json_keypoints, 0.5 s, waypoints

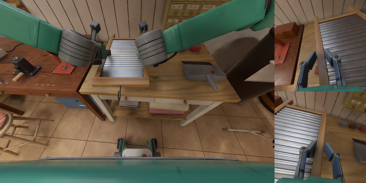R 529 -34 235, 82 1 -57, 0 -100 0, 23. L 528 164 235, 82 0 -57, 0 -100 -1, 23. Base. Head 0 55. Camera 118 2 497, 57 0 -82, 0 -100 0
{"right": {"points": [430.8, -35.2, 303.8, 529.1, -13.1, 235.4, 529.3, -55.8, 235.2]}, "left": {"points": [429.9, 163.0, 303.6, 528.1, 142.2, 234.5, 528.1, 184.8, 234.7]}, "base": [0.0, 0.0, 0.000], "head": [0.001, 0.959]}

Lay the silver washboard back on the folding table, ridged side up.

{"right": {"points": [429.4, -37.1, 304.7, 528.0, -26.1, 236.5, 528.1, -46.1, 236.3]}, "left": {"points": [428.5, 160.8, 304.8, 526.8, 151.3, 236.0, 526.9, 171.3, 236.1]}, "base": [79.6, -41.0, -0.074]}
